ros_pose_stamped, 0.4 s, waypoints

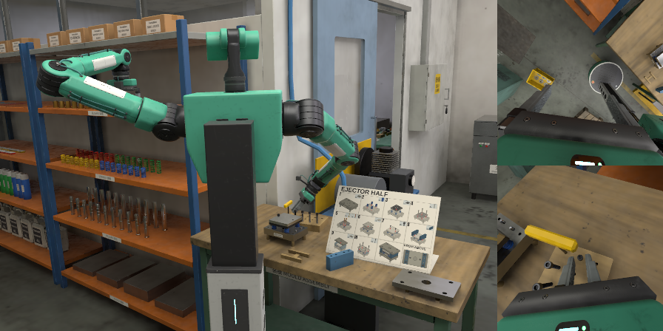R 671 -197 69, -8 64 -76, 99 13 0, 21. L 301 504 642, 0 0 -100, 0 -100 0, 110. Base. Camera -1424 -196 773, 97 11 -22, 10 -99 -4
right_pose: {position: {x: 0.6706, y: -0.1966, z: 0.0693}, orientation: {x: -0.619, y: -0.706, z: -0.228, w: 0.258}}
right_gripper: {position: 0.0208}
left_pose: {position: {x: 0.3008, y: 0.5040, z: 0.6425}, orientation: {x: 1.000, y: 0.000, z: -0.001, w: 0.001}}
left_gripper: {position: 0.1100}
base: {forward: 0.0000, left: 0.0000, turn_left: 0.000}

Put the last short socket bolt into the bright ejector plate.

right_pose: {position: {x: 0.6684, y: -0.1842, z: 0.0523}, orientation: {x: -0.619, y: -0.706, z: -0.228, w: 0.258}}
left_pose: {position: {x: 0.3009, y: 0.5041, z: 0.6424}, orientation: {x: 1.000, y: 0.000, z: -0.001, w: 0.001}}
base: {forward: 0.0000, left: -0.0001, turn_left: 0.000}
